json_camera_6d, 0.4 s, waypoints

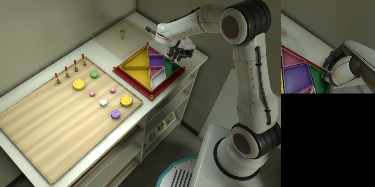R 172 -176 1335, -4 58 81, 70 -56 44, 13, tips 21 49 177, 33 83 178, 9 84 178, -14 58 92, -31 56 82. Base. Camera 1044, 4 -58 -81
{"arm": {"position": [0.172, -0.176, 1.335], "rotation": [-0.710, -0.591, 0.383, 0.703, -0.562, 0.436], "gripper": 0.013, "thumb": [0.021, 0.049, 0.177], "index": [0.033, 0.083, 0.178], "middle": [0.009, 0.084, 0.178], "ring": [-0.014, 0.058, 0.092], "little": [-0.031, 0.056, 0.082]}, "base": [0.000, 0.000, 0.000]}

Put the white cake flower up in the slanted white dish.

{"arm": {"position": [0.173, -0.179, 1.333], "rotation": [-0.711, -0.588, 0.386, 0.701, -0.557, 0.445], "gripper": 0.015, "thumb": [0.021, 0.047, 0.177], "index": [0.034, 0.087, 0.179], "middle": [0.009, 0.083, 0.177], "ring": [-0.014, 0.057, 0.093], "little": [-0.030, 0.055, 0.085]}, "base": [0.000, 0.000, 0.000]}
